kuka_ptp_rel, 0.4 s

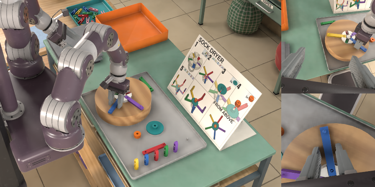R joints -40 51 30 70 1 42 4, 367 72 940, -18 -13 -98, -57 82 0, 33. L joints 59 -10 45 132 84 43 19, 296 288 1133, 63 -27 -73, -39 -92 0, 94. Torso joints 862. Base. Camera -159 -1072 2247, 35 62 -71, 87 -49 1

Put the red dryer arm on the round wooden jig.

R: PTP_REL {A1 0.00, A2 -0.92, A3 -0.06, A4 0.58, A5 -0.01, A6 0.39, A7 0.02}
L: PTP_REL {A1 0.03, A2 0.01, A3 0.07, A4 -0.02, A5 0.03, A6 0.01, A7 -0.08}
